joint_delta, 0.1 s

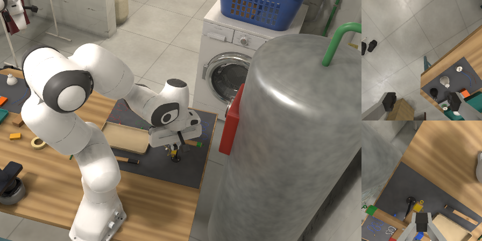R joints -44 -25 11 168 -6 41 -70, 309 -549 185, -14 -9 -99, -64 76 2, 0. L joints -64 68 85 96 -69 79 -188, 722 419 227, 6 -2 -100, -62 -79 -2, 80. Camera -525 -775 1218, 68 17 -72, 32 -95 7

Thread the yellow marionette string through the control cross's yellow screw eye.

hold
